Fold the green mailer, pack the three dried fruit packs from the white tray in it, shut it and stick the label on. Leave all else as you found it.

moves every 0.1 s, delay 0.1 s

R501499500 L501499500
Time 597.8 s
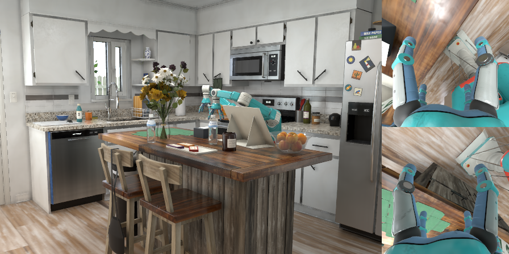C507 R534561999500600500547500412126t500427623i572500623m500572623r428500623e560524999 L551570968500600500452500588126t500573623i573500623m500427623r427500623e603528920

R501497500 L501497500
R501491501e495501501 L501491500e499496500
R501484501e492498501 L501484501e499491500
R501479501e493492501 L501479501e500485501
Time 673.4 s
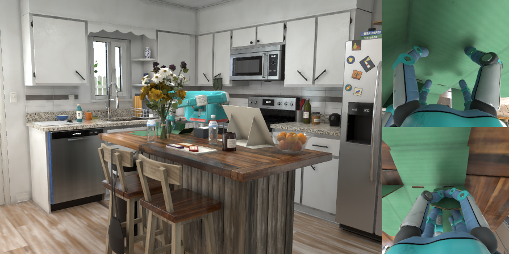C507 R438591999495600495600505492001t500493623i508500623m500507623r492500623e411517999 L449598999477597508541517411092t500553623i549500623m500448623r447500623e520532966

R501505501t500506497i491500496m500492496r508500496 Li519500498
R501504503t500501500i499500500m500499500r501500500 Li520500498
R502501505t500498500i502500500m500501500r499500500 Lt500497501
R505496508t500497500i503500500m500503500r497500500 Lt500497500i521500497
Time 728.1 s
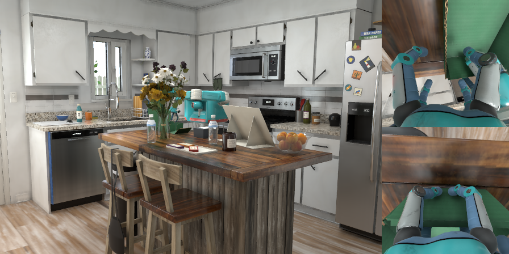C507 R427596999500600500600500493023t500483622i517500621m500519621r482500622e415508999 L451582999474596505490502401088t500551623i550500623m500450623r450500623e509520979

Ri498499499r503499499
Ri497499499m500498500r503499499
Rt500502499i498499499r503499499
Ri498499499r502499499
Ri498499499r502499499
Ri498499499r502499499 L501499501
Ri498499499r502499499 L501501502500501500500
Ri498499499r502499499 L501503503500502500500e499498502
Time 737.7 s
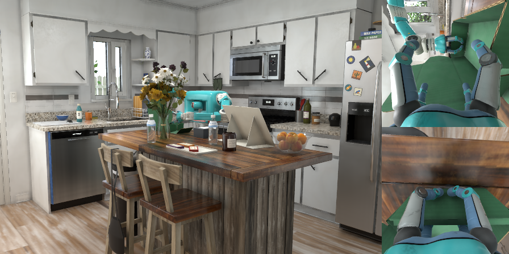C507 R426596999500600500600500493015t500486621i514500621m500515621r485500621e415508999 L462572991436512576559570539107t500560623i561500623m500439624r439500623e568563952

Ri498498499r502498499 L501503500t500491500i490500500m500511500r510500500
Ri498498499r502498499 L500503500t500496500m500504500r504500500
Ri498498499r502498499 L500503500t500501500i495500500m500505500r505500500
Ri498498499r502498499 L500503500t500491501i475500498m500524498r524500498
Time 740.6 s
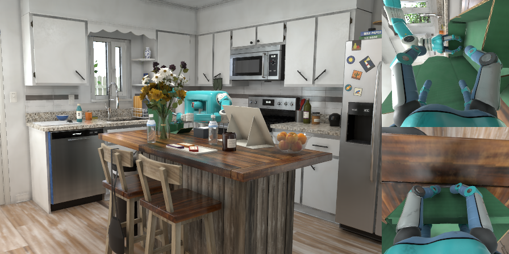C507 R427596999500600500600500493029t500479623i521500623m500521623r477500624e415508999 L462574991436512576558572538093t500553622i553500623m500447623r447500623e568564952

hold
Rr502500499 Lt500500501r479500494
hold
R498500498
hold
Rm500499501r502500500 Lr480500495
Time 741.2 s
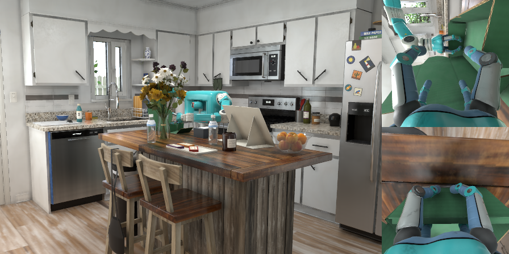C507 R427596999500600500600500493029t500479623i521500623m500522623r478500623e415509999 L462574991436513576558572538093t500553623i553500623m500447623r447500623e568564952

hold
Rm500499500
Lt500502500i502500500m500498500r479500494
Rm500500499 L500505498t500510500i510500500m500490500r470500491
Rr501500499 L500499499t500516500i517500500m500483500r461500487
L500495499r461500486
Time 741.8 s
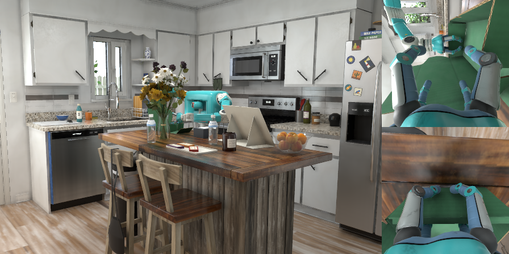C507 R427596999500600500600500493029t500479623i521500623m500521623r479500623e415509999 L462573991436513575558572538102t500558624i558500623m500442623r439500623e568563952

L500493500t500508500r472500487
L501492501502500499500t500504500r488500493
L501492501r500500499
L501494501r507500504
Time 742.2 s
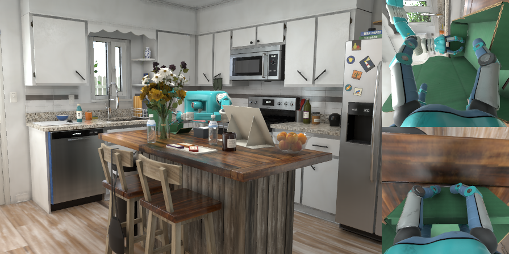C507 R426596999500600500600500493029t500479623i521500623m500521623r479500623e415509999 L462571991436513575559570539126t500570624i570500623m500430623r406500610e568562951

Lr516500509
L500497500r519500510
Lr517500508
L501499501r511500505
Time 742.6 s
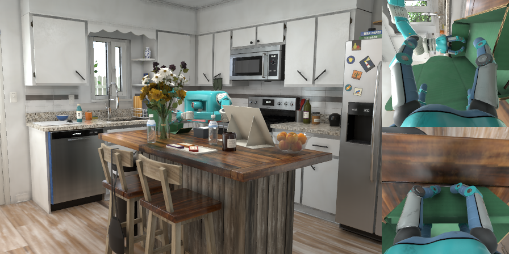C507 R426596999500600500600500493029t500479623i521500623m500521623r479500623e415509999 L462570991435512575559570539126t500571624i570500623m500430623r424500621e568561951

Rr500500501 L501501502
L501502501
L500502501
L500501501
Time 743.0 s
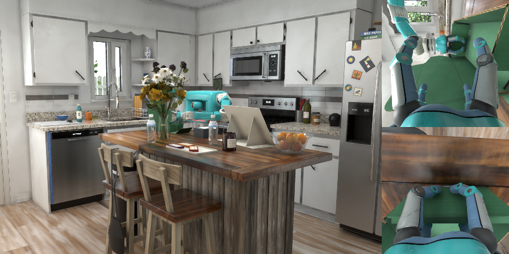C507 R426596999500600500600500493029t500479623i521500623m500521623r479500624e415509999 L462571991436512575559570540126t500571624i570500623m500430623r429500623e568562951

L501500501
hold
hold
Rr500500499 L501500500i498500500m500502500r503500500
L500501500t500491499i489500500m500510500r511500500
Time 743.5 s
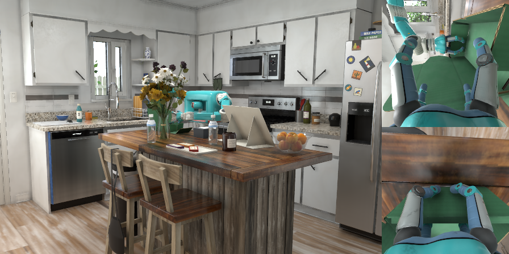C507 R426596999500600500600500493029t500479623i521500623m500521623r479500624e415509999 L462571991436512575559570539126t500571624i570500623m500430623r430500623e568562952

L500502500t500489499i487500500m500512500r513500500
L501502501t500490499i488500500m500512500r512500500
Rr501500500 L501502501t500492500i495500500m500510500r505500500
L501503500t500494500i495500500m500505500r505500500
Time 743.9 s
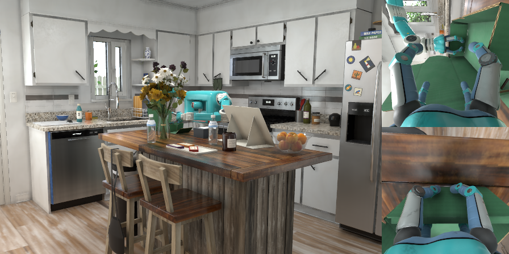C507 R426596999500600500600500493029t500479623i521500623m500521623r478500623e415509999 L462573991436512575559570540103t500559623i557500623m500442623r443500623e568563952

L500503500t500494500i495500500m500504500r504500500
L500503500t500500501i493500500m500506500r507500500
L500503500t500488501i473500498m500527497r527500498
L501503500t500471496i454500487m500546487r545500487
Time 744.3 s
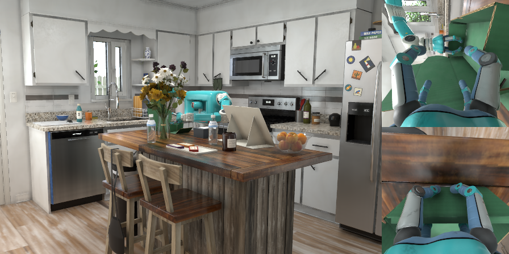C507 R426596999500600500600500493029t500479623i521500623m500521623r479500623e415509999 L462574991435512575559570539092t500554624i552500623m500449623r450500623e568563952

L501503501t500464491i453500483m500546483r545500483
L501502501t500509499i519500502m500481502r480500502
Ri499500499 L501502501i536500508m500464508r464500508
L501501500i540500509
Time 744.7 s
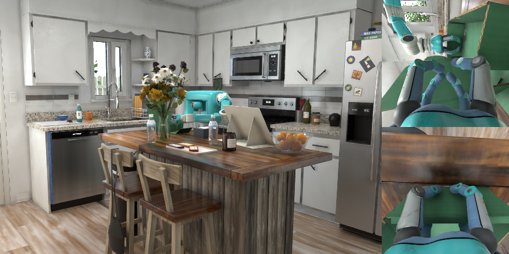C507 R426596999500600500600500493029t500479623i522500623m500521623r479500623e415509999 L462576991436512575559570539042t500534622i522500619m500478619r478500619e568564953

L500502500r476500500
Lt500506500r482500498
Lr484500498
Lt500504500r484500497
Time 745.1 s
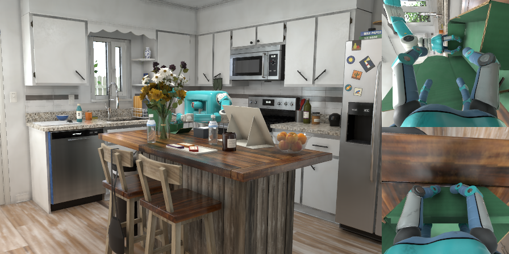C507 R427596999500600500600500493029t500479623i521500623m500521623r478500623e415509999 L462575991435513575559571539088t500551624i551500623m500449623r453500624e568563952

Lt500504499r485500497
hold
Rr502500500 Lr488500497
L500507501
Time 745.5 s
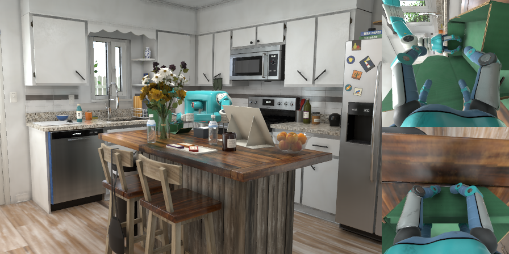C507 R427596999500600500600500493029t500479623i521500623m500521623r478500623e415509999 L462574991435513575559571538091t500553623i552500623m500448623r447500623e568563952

hold
Ri500500501 Lt500502500
hold
Rt500494500i506500500m500506500r495500499 Lr492500498
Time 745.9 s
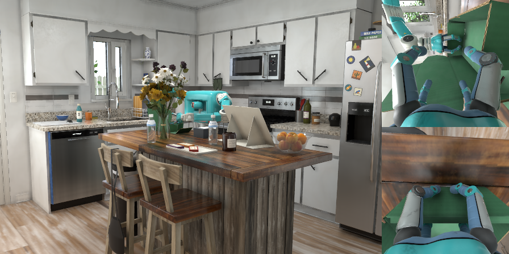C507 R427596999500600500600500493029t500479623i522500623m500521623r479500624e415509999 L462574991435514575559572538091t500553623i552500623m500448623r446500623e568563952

Rt500486500i516500500m500514500r485500499 Lt500501500
R500498499t500484500i519500499m500516500r480500498 Lr493500498
Rt500489500i513500500r480500498
R501497498i506500500r485500498 Lr494500498
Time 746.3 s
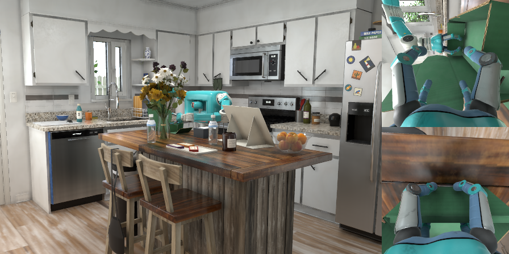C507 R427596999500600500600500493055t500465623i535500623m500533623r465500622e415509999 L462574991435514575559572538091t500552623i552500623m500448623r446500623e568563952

R501498498i501500500m500503500r497500501
R501498498m500502500r503500502
R501498498r506500502 Lr494500499
R501497498
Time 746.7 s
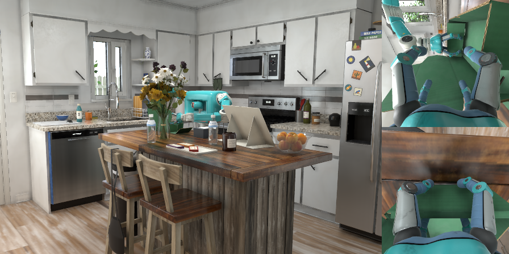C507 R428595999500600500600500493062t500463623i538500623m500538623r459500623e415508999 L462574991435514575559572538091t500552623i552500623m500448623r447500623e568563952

R501498498
R501498498
R501498498m500499500
R501498498r502500500
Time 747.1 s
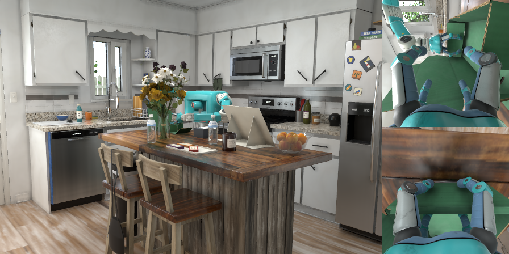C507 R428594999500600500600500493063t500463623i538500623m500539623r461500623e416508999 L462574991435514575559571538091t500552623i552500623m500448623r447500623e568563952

Lr494500499
hold
Rr502500499
hold
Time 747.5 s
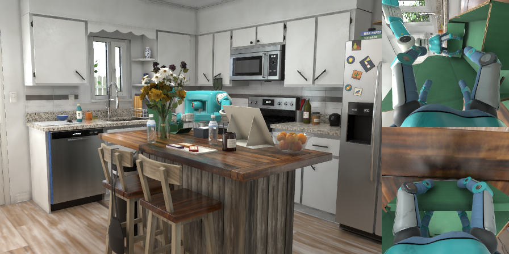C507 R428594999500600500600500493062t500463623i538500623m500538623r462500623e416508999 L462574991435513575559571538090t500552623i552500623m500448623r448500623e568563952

hold
L500508500t500496500i495500500m500504500r502500500
L500509500t500495500r504500500
Rr501500500 L500510500i495500500m500504500r504500500
L499509500t500498500i496500500m500505500r501500500
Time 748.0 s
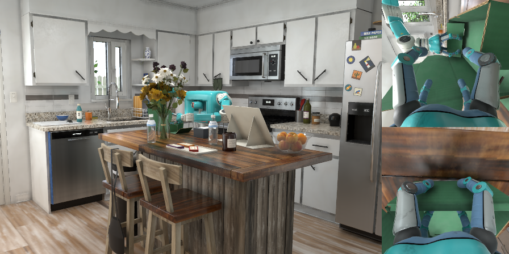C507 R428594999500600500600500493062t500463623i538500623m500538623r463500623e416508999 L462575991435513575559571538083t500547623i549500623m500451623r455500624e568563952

L499509500
L500509500t500495499i488500499m500511499r506500498
L500509499t500483497i473500494m500527494r521500494
Lt500481496i471500493m500529493r522500493
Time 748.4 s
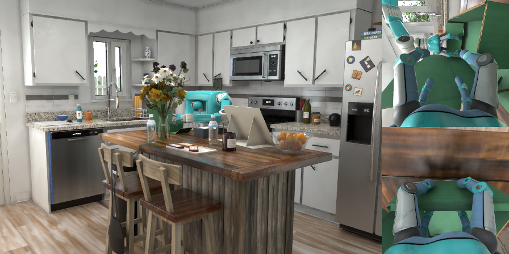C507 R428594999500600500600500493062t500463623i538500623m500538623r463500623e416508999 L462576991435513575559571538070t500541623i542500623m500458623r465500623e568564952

Rr500500501 Lt500491498i486500497m500515497r507500498
Lt500507502i512500503m500488503r482500504
Lt500518503i524500505m500476505r466500505
Lr462500504
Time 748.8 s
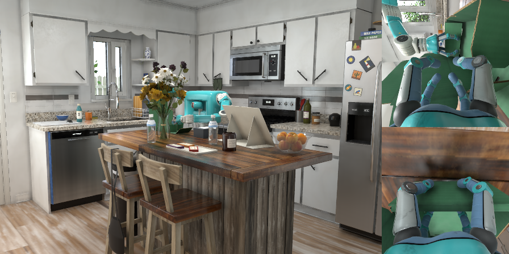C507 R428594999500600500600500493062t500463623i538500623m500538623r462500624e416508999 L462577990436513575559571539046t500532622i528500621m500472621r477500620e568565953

L500499500500500500500t500512501m500487501r465500500
Lt500509500r471500497
Lt500507500r478500496
R500499500r501500499 Lt500501500r483500496
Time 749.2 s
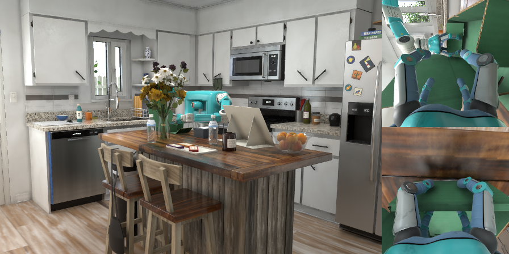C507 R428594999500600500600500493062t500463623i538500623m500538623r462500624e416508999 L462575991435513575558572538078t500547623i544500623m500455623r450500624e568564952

Lt500498500r487500496
Lt500497500r491500497
L499508500r494500497
L499513499504500498500r495500498
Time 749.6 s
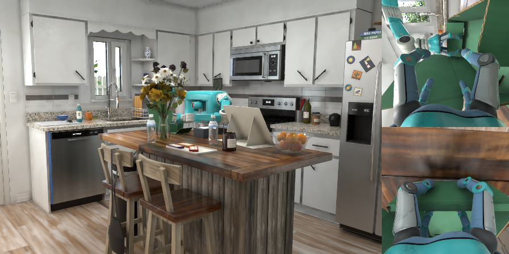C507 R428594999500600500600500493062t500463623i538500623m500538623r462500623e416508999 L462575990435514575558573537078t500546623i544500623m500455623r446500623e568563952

L498518499506501497500r496500498
L498520499506501496500r494500499
Lr490500499
hold
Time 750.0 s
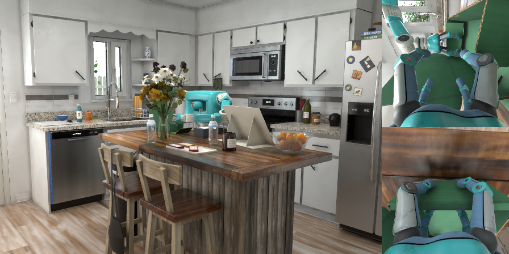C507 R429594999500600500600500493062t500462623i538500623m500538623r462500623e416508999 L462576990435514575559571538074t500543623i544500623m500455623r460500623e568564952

R498500498 Lr483500499
Lt500504500i501500500r481500498
L497513499507501496500t500514500i509500500m500491500r470500496
Ri499500500 L496510498511501492500t500525499i518500500m500483500r459500492
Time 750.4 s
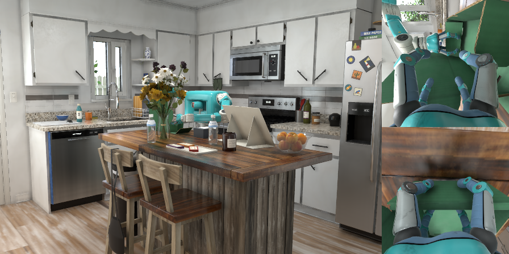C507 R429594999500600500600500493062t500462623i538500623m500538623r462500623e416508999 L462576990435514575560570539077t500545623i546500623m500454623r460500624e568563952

L495509498512502490500t500531497i520500500m500480500r451500489
L495509498512501489500t500527495r451500485
Rr501500501 L496511497511501490500r456500482
L497508498511501493500t500508497r476500487
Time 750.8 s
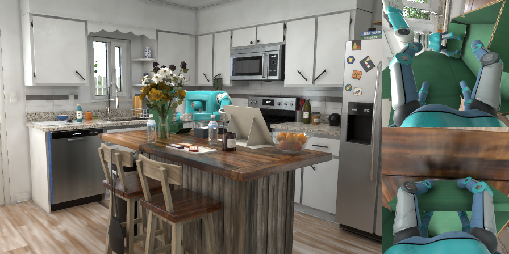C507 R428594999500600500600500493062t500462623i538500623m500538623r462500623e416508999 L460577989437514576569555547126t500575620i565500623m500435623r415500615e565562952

L499497500507501498500t500499500r504500502
L502495502t500491503r518500509
Lt500489503r523500511
L501498500t500488504i493500502m500506502r520500510
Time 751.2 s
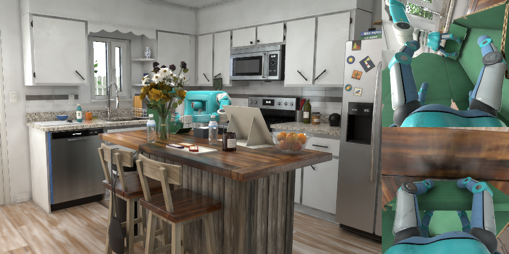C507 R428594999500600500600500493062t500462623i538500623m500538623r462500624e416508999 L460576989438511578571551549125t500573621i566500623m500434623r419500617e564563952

Rr501500499 L501497501t500484504i480500503m500519503r526500509
Lt500478503i467500501m500532501r534500506
L501497501t500478502i467500499m500534499r535500503
Lt500509498i516500498m500485498r491500497
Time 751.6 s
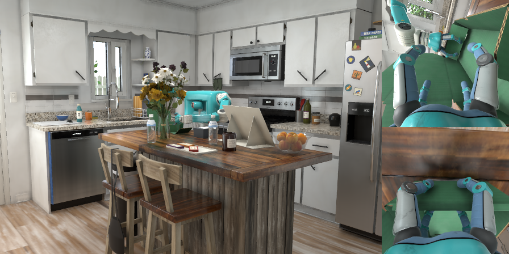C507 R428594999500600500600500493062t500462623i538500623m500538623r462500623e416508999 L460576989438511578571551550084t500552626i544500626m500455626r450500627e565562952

L502498501499500501500i527500498m500474498
L503499502497500502500r475500496
L504501503496500504500r486500496
L504502503495500506500r495500498
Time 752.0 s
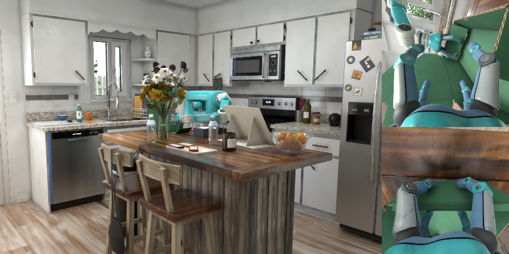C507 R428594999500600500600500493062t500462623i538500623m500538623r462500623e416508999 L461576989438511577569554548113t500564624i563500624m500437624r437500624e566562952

Rt500500499 L504503504494500507500t500502499
L504506504495500506500
L503507504497500504500t500506498
Lt500508498
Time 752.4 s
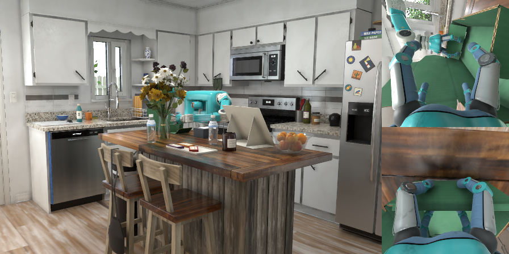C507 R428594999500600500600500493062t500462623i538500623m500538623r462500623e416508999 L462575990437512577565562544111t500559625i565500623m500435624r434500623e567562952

Rt500500501 L502508504t500510497
Lt500511497
Lt500512496
Lt500506498i498500500m500502500r503500500
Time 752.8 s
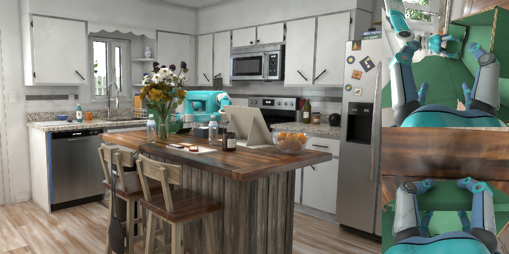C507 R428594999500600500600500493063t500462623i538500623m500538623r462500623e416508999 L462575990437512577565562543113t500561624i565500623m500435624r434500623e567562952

L502508504499499503500t500499499i489500500m500510500r511500500
L501500502499499504500t500492501m500510500
L501500501499499503500t500493501i496500500m500504500r505500500
L501500501499500503500t500496500i497500500m500504500r503500500
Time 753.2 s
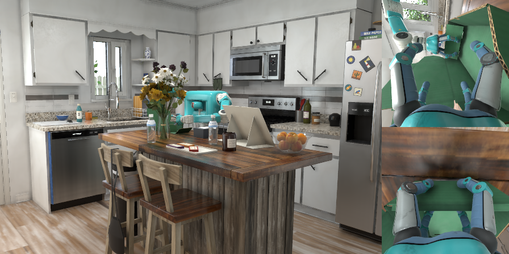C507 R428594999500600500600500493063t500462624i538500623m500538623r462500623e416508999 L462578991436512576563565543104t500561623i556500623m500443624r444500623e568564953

L501500501499500503500
L501500501498500502500t500498500
L501500501498500502500t500496500
L501500500i493500500m500506500r507500500
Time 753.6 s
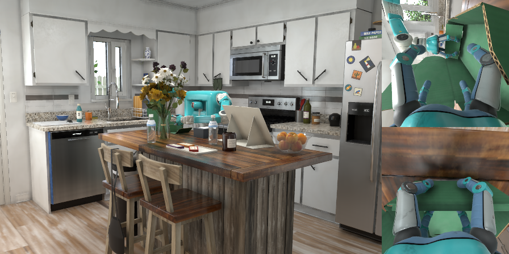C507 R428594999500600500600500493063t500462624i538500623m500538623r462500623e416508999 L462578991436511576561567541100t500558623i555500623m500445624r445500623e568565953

L501501500499500501500t500480500i471500497m500529497r529500497
L501500501499500501500t500468496i454500489m500545489r545500489
Rr501500501 Lt500474496i467500492m500533492r533500492
Lt500494499i494500499m500506499r506500500
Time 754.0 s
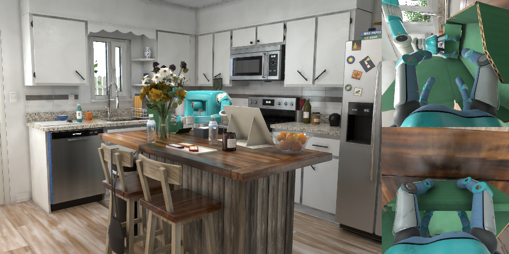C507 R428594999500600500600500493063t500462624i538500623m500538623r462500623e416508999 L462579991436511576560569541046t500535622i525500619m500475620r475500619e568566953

Lt500511502i517500506m500483506r483500506
Lt500517503i525500507m500476507r475500507
Lt500514502i521500504m500479504r479500504
Lt500509501i514500501m500486501r486500501
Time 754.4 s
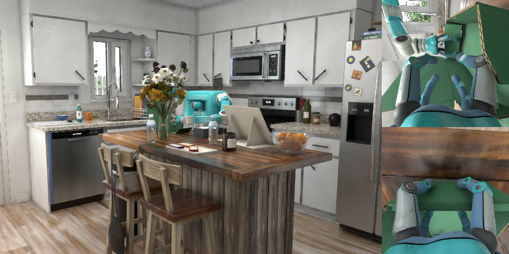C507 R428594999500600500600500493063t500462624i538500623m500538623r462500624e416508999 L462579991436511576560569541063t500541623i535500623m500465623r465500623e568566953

Rr500500499 Lt500506500i509500500m500490500r491500500
Lt500505500i507500500m500493500r493500500
Lt500504500i506500500m500494500r494500500
Lt500503500i505500500m500495500r495500500
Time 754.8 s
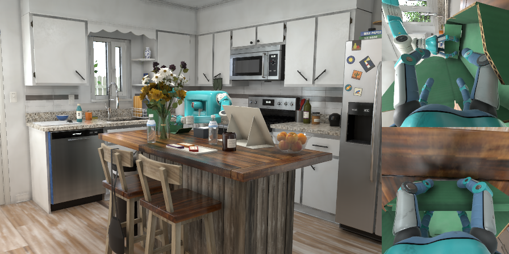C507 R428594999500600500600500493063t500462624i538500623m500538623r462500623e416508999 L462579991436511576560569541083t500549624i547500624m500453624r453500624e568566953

Lt500502500i504500500r496500500
Rr501500500 L501492500t500505500i505500500m500495500r494500500
L501484500t500512501i513500501m500487501r487500501
L503478498500500502500t500516501i520500500m500480500r480500500
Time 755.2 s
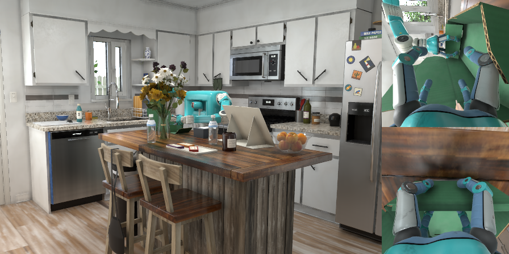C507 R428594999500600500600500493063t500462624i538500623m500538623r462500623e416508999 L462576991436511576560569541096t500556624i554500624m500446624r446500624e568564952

L505477495501500503500t500515500i519500499m500481499r482500499
L508478492503500504500t500511498
L510479489504499505500
L508486491t500503499
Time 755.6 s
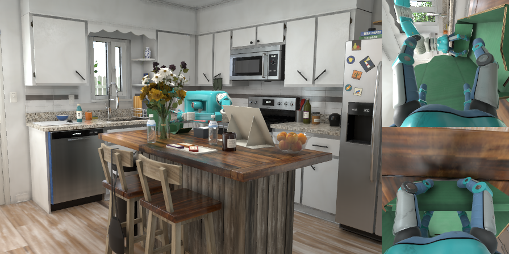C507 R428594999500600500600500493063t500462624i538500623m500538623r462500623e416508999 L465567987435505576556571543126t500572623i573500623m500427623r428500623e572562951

L504493497
hold
Lr499500500
L500499500
hold
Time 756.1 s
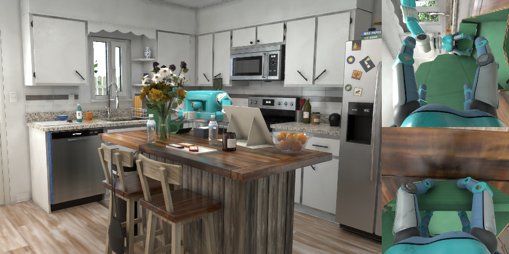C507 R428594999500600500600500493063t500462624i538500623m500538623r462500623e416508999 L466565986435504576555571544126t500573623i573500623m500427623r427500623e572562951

hold
L506499495499500499500
L512501488497500498500
L513507486496500497500e510496498
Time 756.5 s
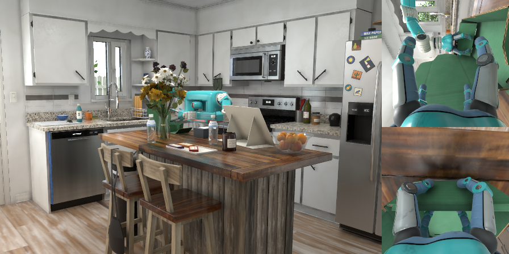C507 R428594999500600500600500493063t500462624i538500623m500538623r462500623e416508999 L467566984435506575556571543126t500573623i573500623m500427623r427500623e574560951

L511513488495500496500e508498499
L506518494495500496500
L501520500496500497500
L494515508
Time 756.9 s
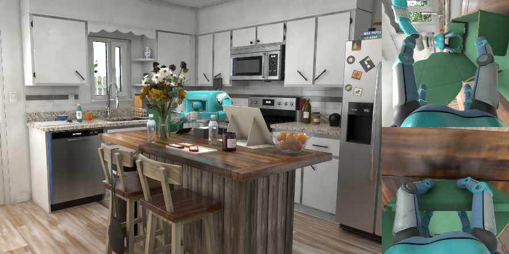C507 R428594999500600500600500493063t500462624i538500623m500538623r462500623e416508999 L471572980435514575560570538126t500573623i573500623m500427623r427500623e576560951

Rr500500501 L489507514
L486501518
L487499518
Rr501500500 L490499514
